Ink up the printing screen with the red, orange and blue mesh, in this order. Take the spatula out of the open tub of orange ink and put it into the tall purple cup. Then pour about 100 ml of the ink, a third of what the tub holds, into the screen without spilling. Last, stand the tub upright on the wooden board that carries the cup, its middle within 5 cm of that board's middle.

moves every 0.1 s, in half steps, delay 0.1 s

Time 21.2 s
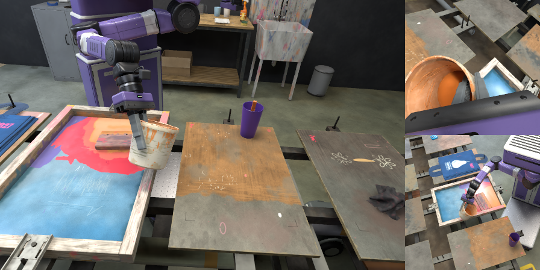C536 R470610375529574439448459425013e400568486

R437488417479502509500
R437490417479502509500
R435490416479502509500
R437492417479502509500
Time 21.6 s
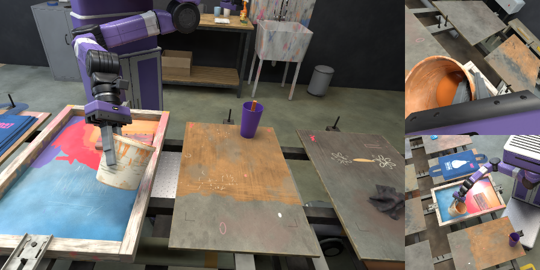C536 R457608359524566429450445433013e402570483

R437492417479502509500
R439494418479502509500
R442494425476500509500
R462496446472496509500
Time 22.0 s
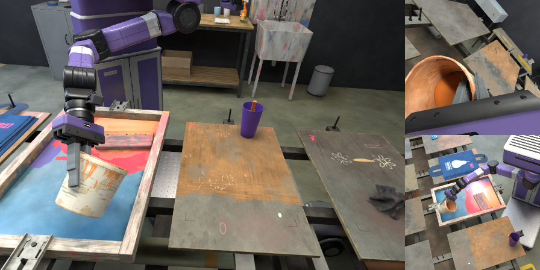C536 R441608337519553418454431444013e406573477

R483496469469492510500
R505498496468488511500
R518496513468486511500
R526494522469484510500
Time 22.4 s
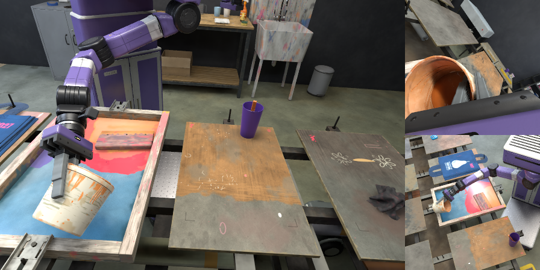C536 R437609332522534409464416460013e409580477

R526490527470482508500
R522486529468484507500e474448508
R515482530468486507500e481452505
R516480532468484507500
